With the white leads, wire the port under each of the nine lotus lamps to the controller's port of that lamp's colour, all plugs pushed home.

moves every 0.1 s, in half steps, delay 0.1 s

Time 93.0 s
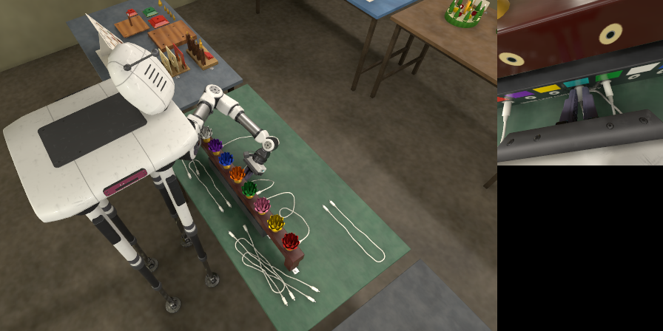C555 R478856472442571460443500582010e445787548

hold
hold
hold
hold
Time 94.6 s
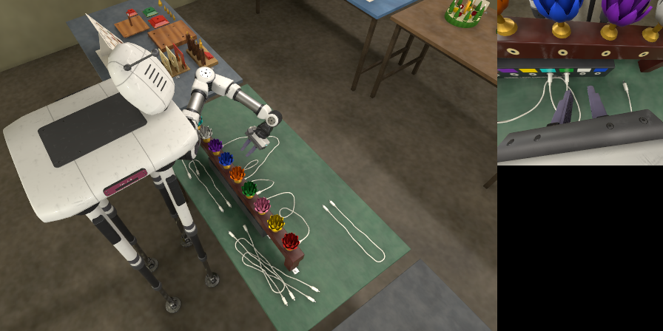C555 R481831500442579479434470569028e438759549

R480484569535490495500
R471498580537496496500e463446493
R465522583536504497500
R460548583533512498500
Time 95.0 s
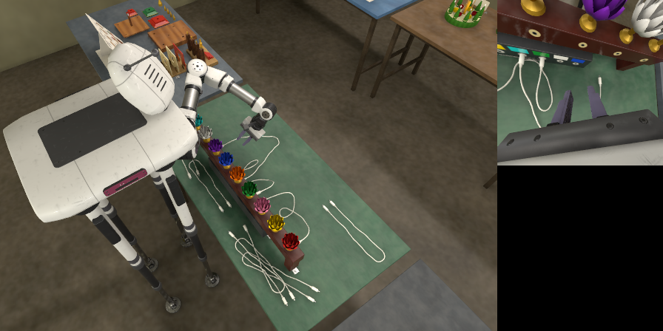C555 R475831516445583499431455557028e430749548

R458562575524520495500
R455566564514528492500
R456558549501532489500
R462548538490532490500
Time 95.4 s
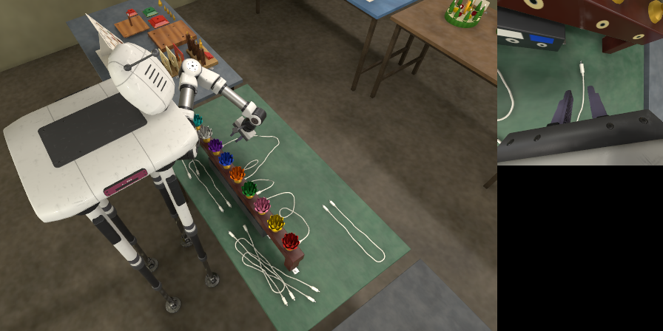C555 R466843529449585517438451562028e424750549

R469538531480528491500
R474530526473520494500
R481516521468510500500
R489506515465502505500
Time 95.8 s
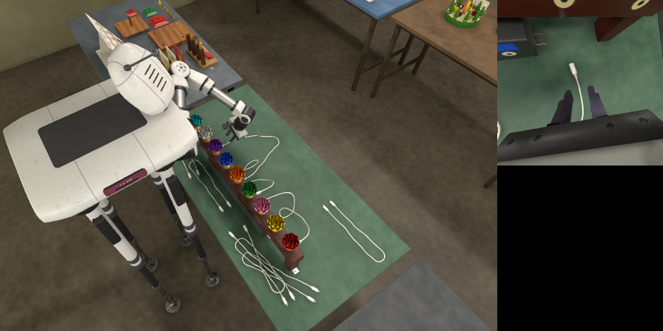C555 R460850535457590510448466578028e411753549

R497500510463494509500
R500498509466490511500
R502496508468488512500
R503496506468488512500
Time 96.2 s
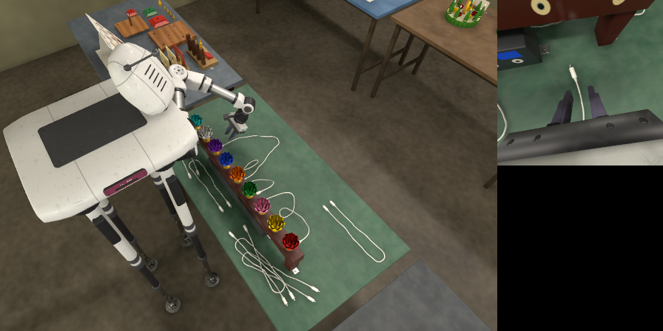C555 R459850537452586485446484583028e407758549

R503498504470488513500
R503500504474490513500
R503502502480492512500
R502504501484492507500
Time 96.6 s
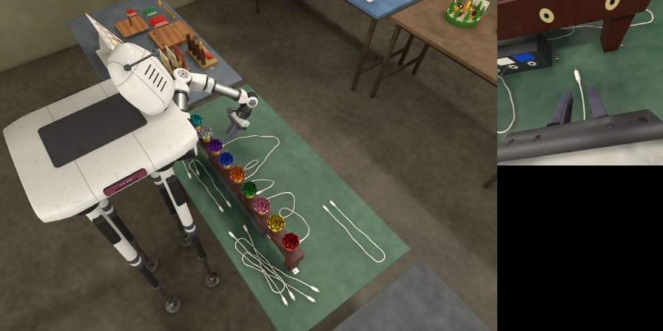C555 R460850538446575462440497580028e412766551

R498508499490494506500
R498510499494496503500
R500508500496498503500
R500506500
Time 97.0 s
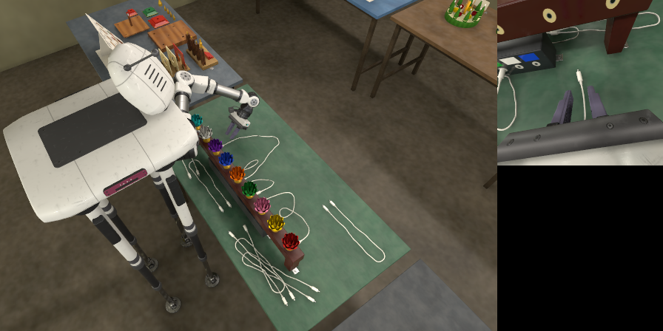C555 R459851538446571456437500578028e413768551

hold
hold
hold
R493504496
R485508489
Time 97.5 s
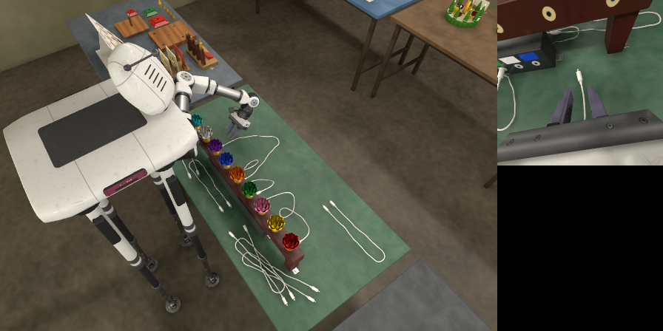C555 R459852538445571455437500578028e413769551

R474516481500496500500
R467522477500494500500
R467526477500494500500
R472528477500496500500
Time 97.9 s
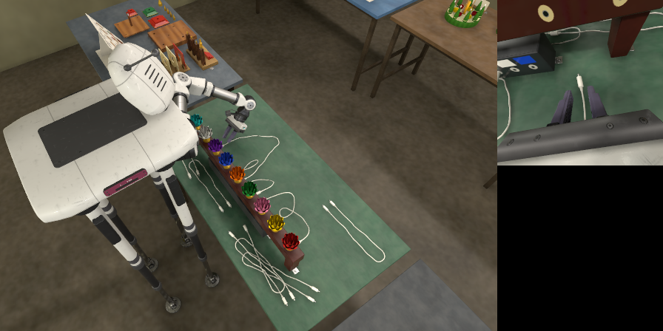C555 R454855535446571454435500576028e408770551

R479526481
R485524487
R491518492
R495514497
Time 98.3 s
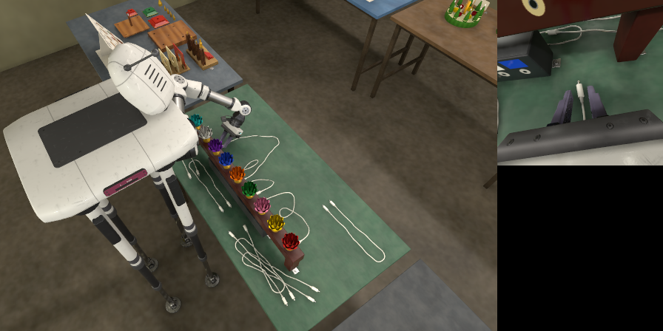C555 R450861530447571453434500575028e404773550

R497508498
R498504499
R498504499500498500472
hold
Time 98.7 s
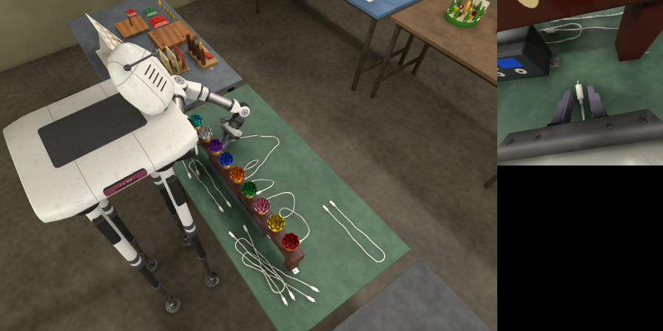C555 R449862530447571453434500575028e404774550

hold
hold
hold
hold
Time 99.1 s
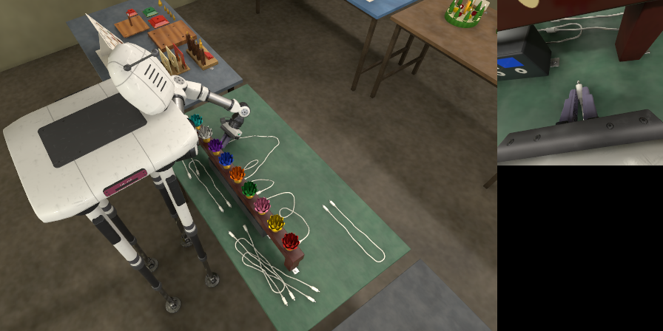C555 R449862530448571453433500574010e404774550

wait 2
R502496501502500501500
R505486503503500502500
R510470506507498504500
R516460509511496504500
R521454512519494506500
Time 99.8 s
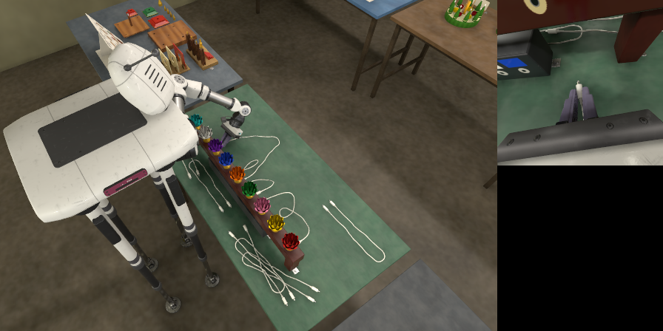C555 R450859531447571455433497574010e404771550

R524458514527492508500
R525480512532494509500
R519504511535500508500
R505512516535508503500
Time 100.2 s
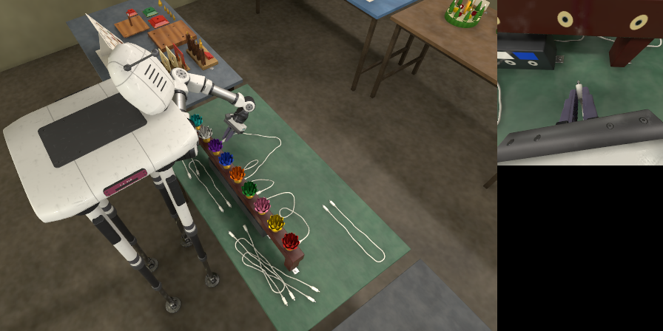C555 R455852533444576466430480569010e409763550

R488506525532516500500
R471496534524524498500
R461486537514528496500
R463472530496524495500
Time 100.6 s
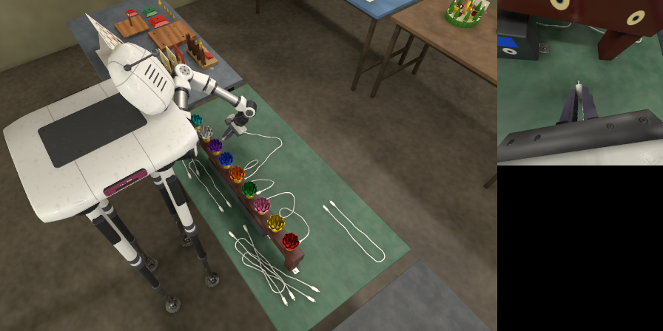C555 R453853539441580490438463569010e412757550

R470466517481516494500
R469482498477508492500
R468498484481502489500
R474484490477498496500
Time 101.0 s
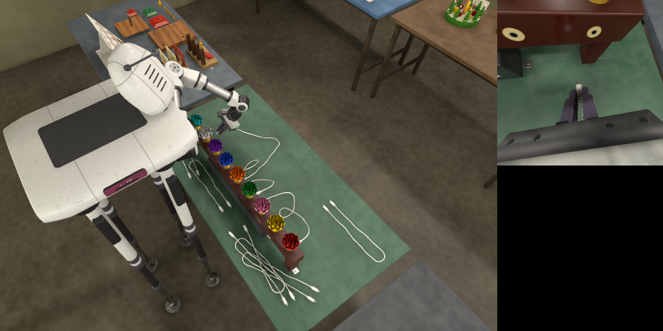C555 R445848542445583490446473580010e402751547

R481458505470496504500
R486448513469498510500
R487452511472498509500
R488462509475498507500
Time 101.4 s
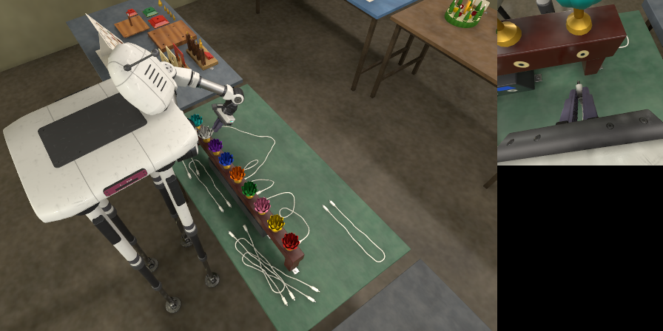C555 R441841542444579473445489582010e396750545

R489470508481498505500e503492499
R490480506488500505500
R492488502491500504500
R494496499
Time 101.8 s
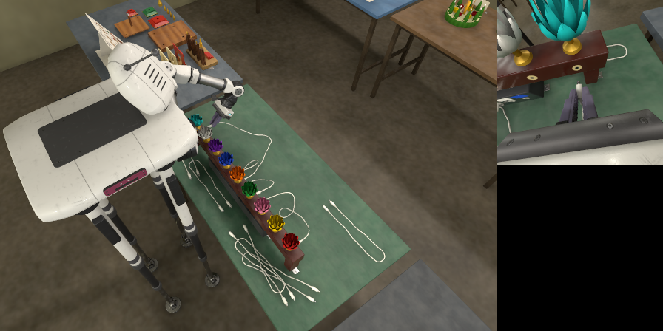C555 R438834544442572462444498583010e396749545

hold
hold
hold
R495498497
R490496494501500498500
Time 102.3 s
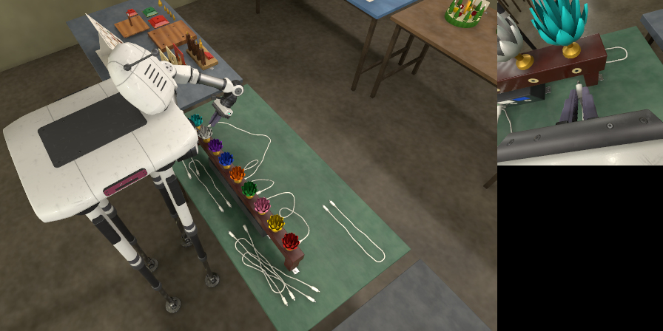C555 R437833543441570460444500583010e396749545

R486496492502500497500
R486496492
R488496493501500498500
R488498493
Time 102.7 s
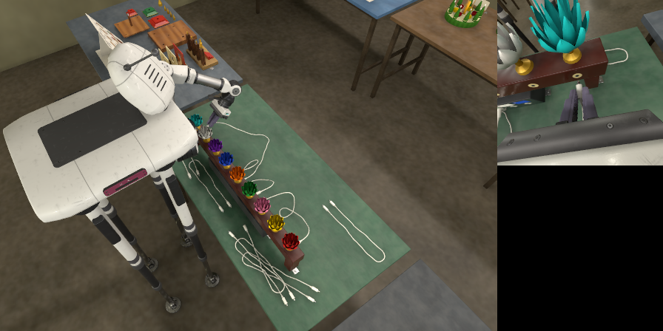C555 R434832542442572461444500583010e392748543

R488500493
R488500493
R488500493
R488500493
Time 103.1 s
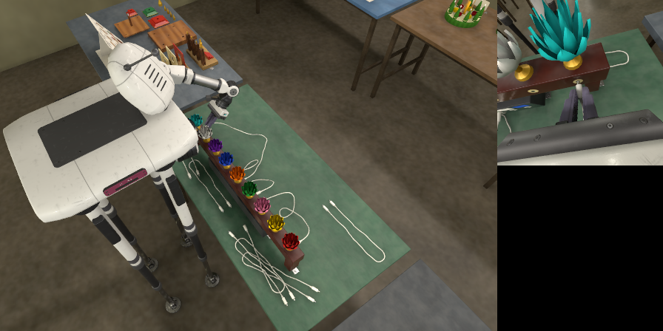C555 R432832540443572461444500583010e390747542

R484500491
R481500489
R477500487
R474500485
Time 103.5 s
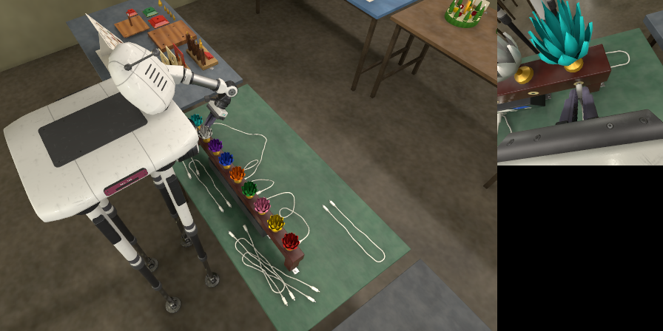C555 R431832540444574462444500583010e388746541

R474500485
R472500484
R472500484
hold
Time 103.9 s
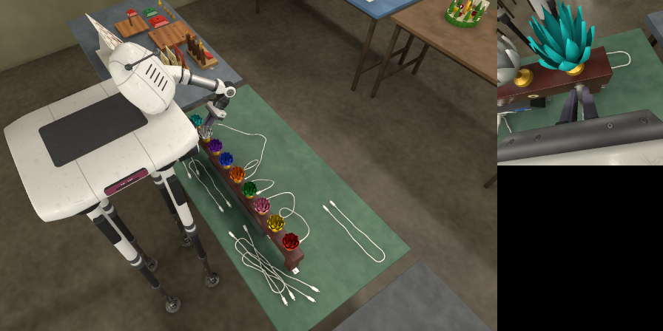C555 R430832539445574462444500583011e386746540

R486500492
R492500498
R499498502
R506498506
